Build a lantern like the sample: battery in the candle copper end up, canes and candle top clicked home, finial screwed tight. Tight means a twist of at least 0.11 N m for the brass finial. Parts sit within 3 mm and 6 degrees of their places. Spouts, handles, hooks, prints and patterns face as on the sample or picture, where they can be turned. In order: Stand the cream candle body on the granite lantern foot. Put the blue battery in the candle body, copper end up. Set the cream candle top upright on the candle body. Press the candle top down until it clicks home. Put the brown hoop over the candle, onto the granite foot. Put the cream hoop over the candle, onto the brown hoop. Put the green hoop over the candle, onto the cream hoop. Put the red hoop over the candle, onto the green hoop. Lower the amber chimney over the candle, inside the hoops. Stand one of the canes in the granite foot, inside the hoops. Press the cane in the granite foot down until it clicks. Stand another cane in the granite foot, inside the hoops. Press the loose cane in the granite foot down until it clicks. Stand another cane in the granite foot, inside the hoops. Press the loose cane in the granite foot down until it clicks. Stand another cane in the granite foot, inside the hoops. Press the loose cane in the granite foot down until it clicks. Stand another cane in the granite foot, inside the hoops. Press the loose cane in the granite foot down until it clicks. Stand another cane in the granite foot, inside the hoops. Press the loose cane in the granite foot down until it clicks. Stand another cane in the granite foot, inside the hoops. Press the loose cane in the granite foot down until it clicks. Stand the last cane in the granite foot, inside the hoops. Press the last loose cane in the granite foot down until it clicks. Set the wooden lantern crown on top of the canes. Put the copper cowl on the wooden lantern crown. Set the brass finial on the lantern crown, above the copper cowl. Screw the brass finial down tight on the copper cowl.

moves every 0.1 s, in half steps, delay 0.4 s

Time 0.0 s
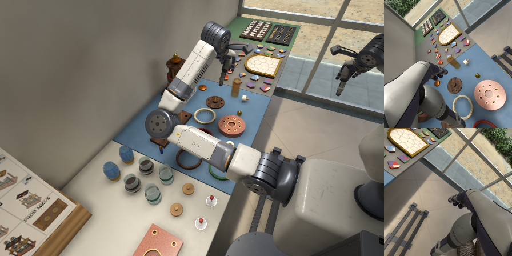C547 R647624421500600500546500589096t515488623i521606624m504606625r487607622l472604602e690603342 L532615427500600500454500411096t515512623i521394624m504394625r487393622l472396602e474620365

hold
B500500502
B501500508
B502500517
B503500526
B504500534
B505500542
B506499549
B507499556
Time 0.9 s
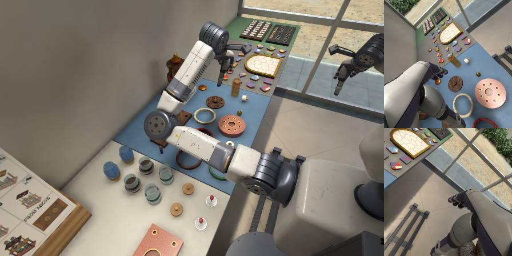C547 R643624423500600500543500590096t515488623i521606624m504606625r487607622l472604602e688603347 L528615426500600500457500410096t515512623i521394624m504394625r487393622l472396602e471620360

B508499563
B508499568
B509498574
B509497577
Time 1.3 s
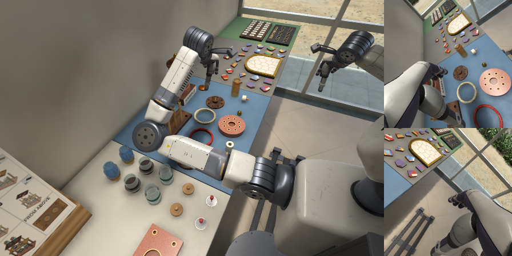C547 R625624430500600500531500595096t515488623i521606624m504606625r487607622l472604602e680603362 L511616419500600500469500405096t515512623i521394624m504394625r487393622l472396602e463620345

B510496581
B510496582
B510495585
B510494586
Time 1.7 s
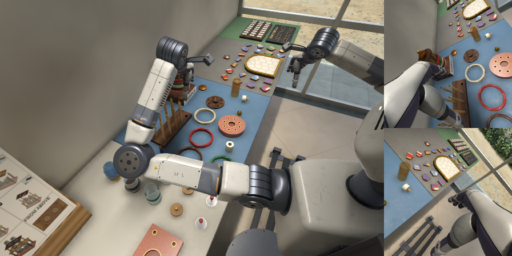C547 R596624437500600500511500599096t515488623i521606624m504606625r487607622l472604602e663603382 L487616403500600500489500401096t515512623i521394624m504394625r487393622l472396602e455621320

B510494586
B509493585
B508493583
B508493580
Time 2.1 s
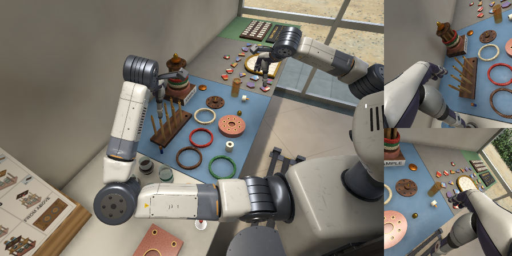C547 R563624438500600500486500599096t515488623i521606624m504606625r487607622l472604602e641603400 L465616378500600500514500401096t515512623i521394624m504394625r487393622l472396602e453621289

B507492578
B505493572
B505494566
B504494561
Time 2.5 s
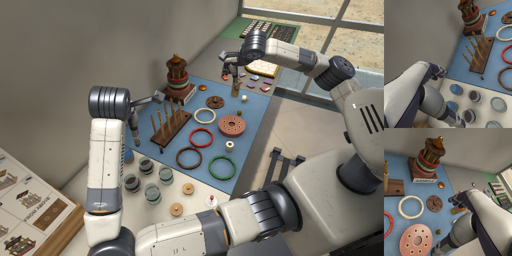C547 R530624429500600500463500593096t515488623i521606624m504606625r487607622l472604602e615603412 L450615348500600500537500407096t515512623i521394624m504394625r487393622l472396602e461621259

B503494555
B503495548
B502496541
B501496533
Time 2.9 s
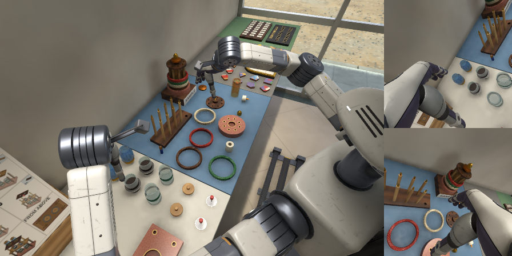C547 R506624416500600500444500583096t515488623i521606624m504606625r487607622l472604602e594603416 L444615320500600500556500417096t515512623i521394624m504394625r487393622l472396602e473621236

B501497524
B501498515
B500500507
hold
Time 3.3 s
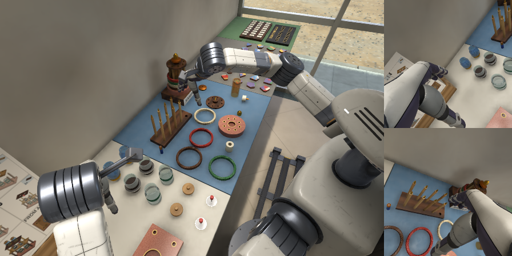C547 R492624404500600500434500575096t515488623i521606624m504606625r487607622l472604602e581603416 L444616301500600500566500425096t515512623i521394624m504394625r487393622l472396602e482621222

hold
hold
hold
hold
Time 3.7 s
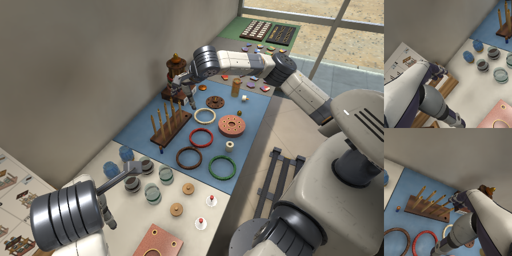C547 R489624401500600500431500572096t515488623i521606624m504606625r487607622l472604602e578603416 L445615295500600500569500428096t515512623i521394624m504394625r487393622l472396602e485620219

Rr500499500
Ri501500500m501500500r500482501l500495503
Ri502500500r501452490l503467506
Ri502500500m502500500r502438461l507440489
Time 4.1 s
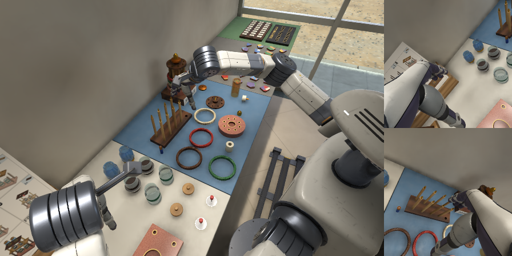C547 R489624401500600500431500572096t515488623i521606624m504606625r487607622l472604602e578603416 L445615295500600500569500428096t515512623i521394624m504394625r487393622l472396602e485620219

Rr502456449l507443460
Rl502471455
Rr501498481
Rl500501489
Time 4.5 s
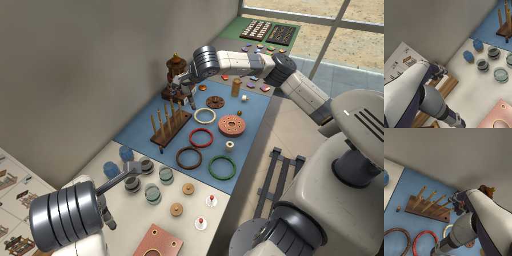C547 R489624401500600500431500572096t515488623i523605624m505606625r488557609l476569608e578603416 L445615295500600500569500428096t515512623i521394624m504394625r487393622l472396602e485620219

Rt500504501i501494501m500495500r500500495l501500495
R498504494496500501500t500512501i500485501m500488500
R497508485488498504500i500486501m500488500
R495512469477496506500t500513500i500489500m500488500
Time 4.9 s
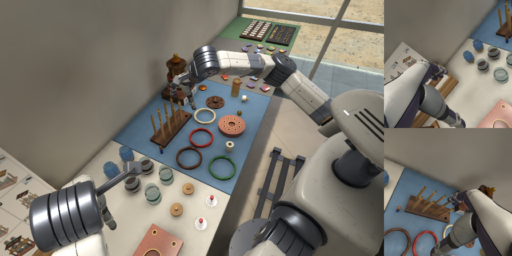C547 R489624400500600500431500572096t515488623i523606624m506606625r490540569l478539562e578603416 L445615295500600500569500428096t515512623i521394624m504394625r487393622l472396602e485620219

R494516457467494509500t500512500i500490500m500488500
R494518440452496512500t500506500i500496500m500489500
R495518425439496514500t500506500i500496500m500495500
R502508413428500512500t500502500i500499500m501500500
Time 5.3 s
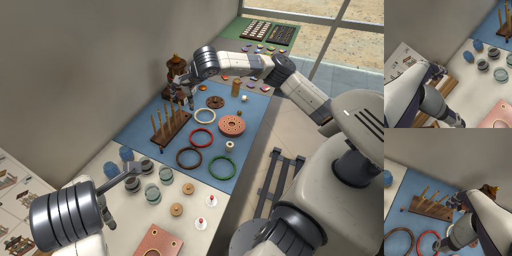C547 R488626397498600492430504571076t515501624i523590626m506593625r490540566l479539559e578605417 L445615295500600500569500428096t515512623i521394624m504394625r487393622l472396602e485620219

R506498409423502509500t500507500i500497500m500499500r500500499l500500499
R509482410416506506500t500502500i500499500r500500501l501500500
R513472415414508503500t500507500i500497500m500495500r500500499l500500499
R516458427413512498500t500499500i500499500m500499500r500500501l500500501
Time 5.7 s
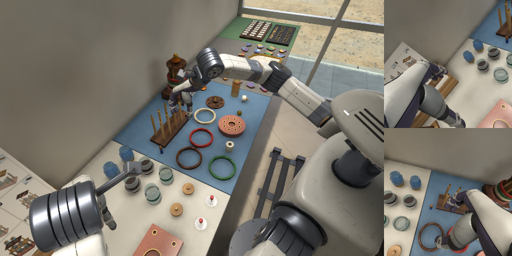C547 R487628381490589455427524564060t515509624i523584626m506584625r490540566l479539559e578616420 L445615295500600500569500428096t515512623i521394624m504394625r487393622l472396602e485620219

R517448438412514494500
R516440454411516490500i500501500
R514434465409518486500
R513434483411518482500e519548506
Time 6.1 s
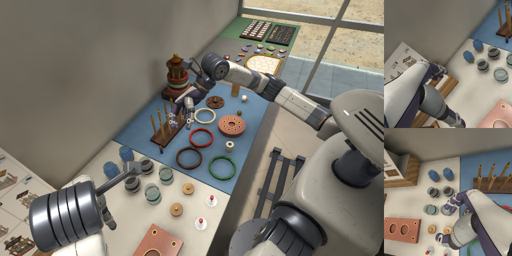C547 R489622363484549414430555544052t515514624i523581626m506581625r490540565l479539559e578631422 L445616295500600500569500428096t515512623i521394624m504394625r487393622l472396602e485620219

R511432495410520478500
R508436514411520472500e515554497
R504440526409520469500e509564489
R497448541408522468500
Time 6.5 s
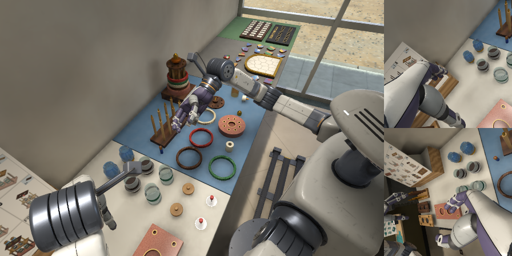C547 R492606355475493404439579510056t515511624i523582626m506582625r490540566l478539560e580643422 L445616295500600500569500428096t515512623i521394624m504394625r487393622l472396602e485620219

R494458551411522465500
R494472563410522461500
R494486573411522458500
R491504577413522457500
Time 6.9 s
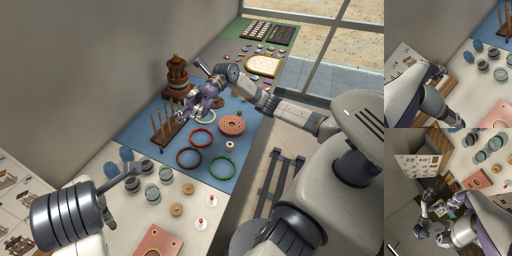C547 R492592360455446429455583466056t515511624i523582626m506582625r490540566l478539560e583653421 L445616295500600500569500428096t515512623i521394624m504394625r487393622l472396602e485620219

R491516577415522457500e548510522
R495532575417520456500e536522509
R497544571420520457500e515548487
R500558569421520455500e506560474
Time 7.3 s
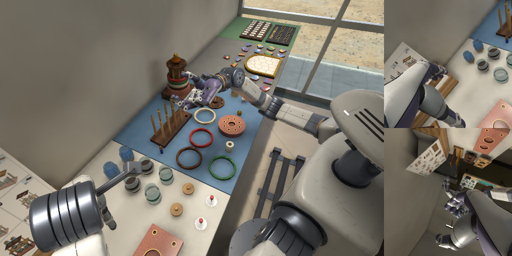C547 R489589378427434482468556424056t515511624i523582626m506582625r490540566l478539560e590658424 L445615295500600500569500428096t515512623i521394624m504394625r487393622l472396602e485620219

R506574570418522451500e505562469
R514590564416524447500
R522604558416526445500
R533614546418528443500
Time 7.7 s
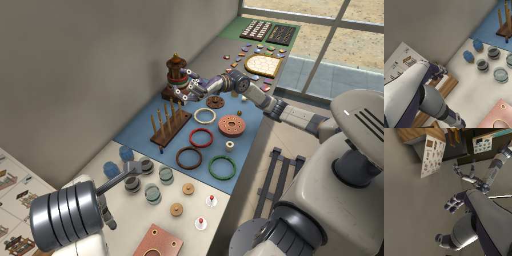C547 R488597392412457519468524408056t515511624i523582626m506582625r490540566l478539560e595665423 L445615295500600500569500428096t515512623i521394624m504394625r487393622l472396602e485620219

R542620534419528442500
R554624520423528440500e521534485
R567626508424528439500e527528490
R583626495426530435500
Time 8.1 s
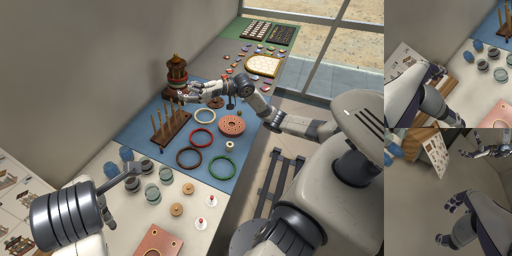C547 R493623406413517546451483415056t515511624i523582626m506582625r490540566l478539560e597677417 L445616295500600500569500428096t515512623i521394624m504394625r487393622l472396602e485620219

R593622482429530432500
R599614471435528433500
R604604463442526436500
R598592462453522441500e542516500
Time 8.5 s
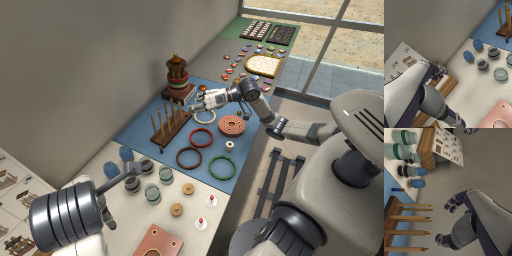C547 R506647407437566540429470436056t515511624i523582626m506582625r490540566l478539560e602684413 L445615295500600500569500428096t515512623i521394624m504394625r487393622l472396602e485620219

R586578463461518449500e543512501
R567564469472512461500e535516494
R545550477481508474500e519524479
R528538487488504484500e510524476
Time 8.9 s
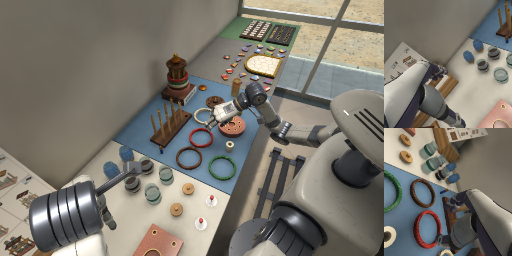C547 R528669400478596515409485461056t515511624i523582626m506582625r490540566l478539560e609689411 L445616295500600500569500428096t515512623i521394624m504394625r487393622l472396602e485620219

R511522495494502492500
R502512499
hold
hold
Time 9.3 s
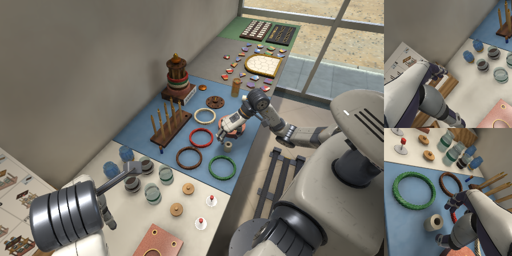C547 R539680395499600501405499469056t515511624i523582626m506582625r490540566l478539560e615693408 L445615295500600500569500428096t515512623i521394624m504394625r487393622l472396602e485620219

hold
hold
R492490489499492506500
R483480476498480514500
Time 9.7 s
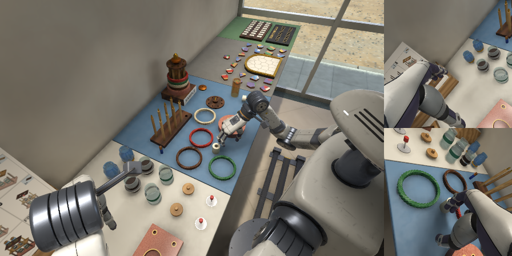C547 R540682395500600500405500469056t515511624i523582626m506582625r490540566l478539560e615694408 L445615295500600500569500428096t515512623i521394624m504394625r487393622l472396602e485620219

R469460451494464526500
R463442428490450537500
R461416405484438550500
R466398391478434558500e456492490
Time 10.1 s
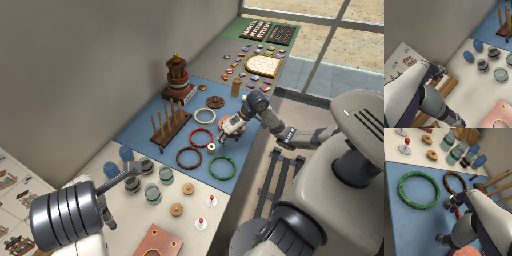C547 R538680392496600499407496463056t515511624i523582626m506582625r490540566l478539560e614694407 L445615295500600500569500428096t515512623i521394624m504394625r487393622l472396602e485620219

R477380386468436562500e472478513
R490370389463440561500e480472524
R500364404456450559500e480474520
R506370422454462550500e477480512
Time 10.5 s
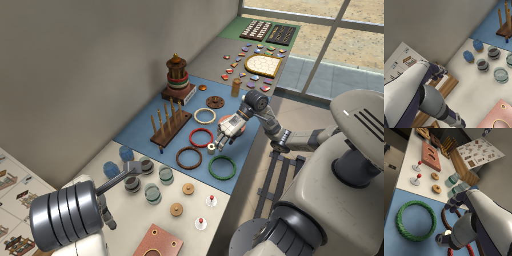C547 R530664374468593482435465433056t515511624i523582626m506582625r490540566l478539560e605694404 L445616295500600500569500428096t515512623i521394624m504394625r487393622l472396602e485620219

R506384447456474539500e486480515
R504402465459482529500e487484509
R502430482470492519500e494488509
R500456490479496512500e500490510
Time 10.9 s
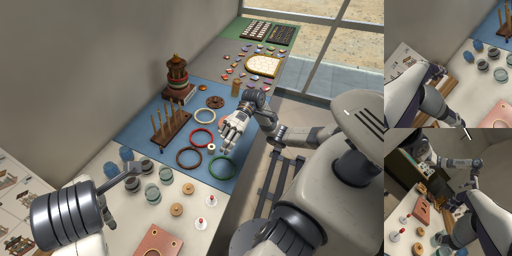C547 R528637353449566445480429432056t515511624i523582626m506582625r490540566l478539560e600688408 L445616295500600500569500428096t515512623i521394624m504394625r487393622l472396602e485620219

R499480496
R499494498
hold
hold
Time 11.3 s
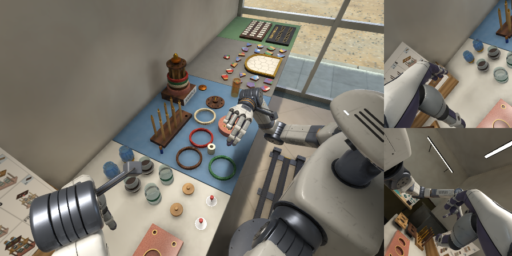C547 R529621347445545429498415448056t515511624i523582626m506582625r490540566l478539560e598685410 L445616295500600500569500428096t515512623i521394624m504394625r487393622l472396602e485620219

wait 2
R502494499497498502500
R504484495493496505500e499494506
R506472491490494507500e499486513
R507462490487494509500e499482516
R507450490482494513500e496480515
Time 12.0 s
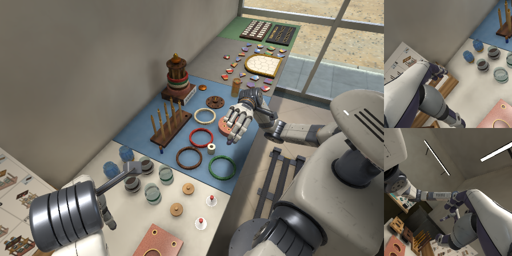C547 R528620347445543429498414449056t515511624i523582626m506582625r490540566l478539560e598685410 L445615295500600500569500428096t515512623i521394624m504394625r487393622l472396602e485620219

R507440490478492514500e496476518
R507432493474494511500e494470522
R504426495470496509500e495466523
R498422501466498507500e494460526
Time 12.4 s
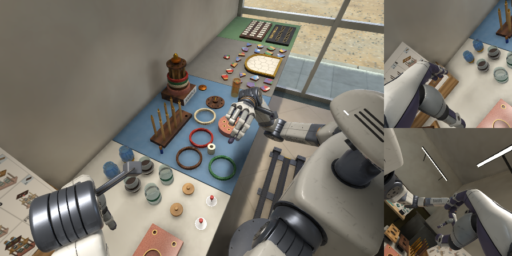C547 R530612345446533423506410457056t515511624i523582626m506582625r490540566l478539560e598681413 L445615295500600500569500428096t515512623i521394624m504394625r487393622l472396602e485620219

R486422508462502502500e494456526
R473428514460508496500e498456528
R459436522462514488500e497452527
R444448528466520480500e497448527
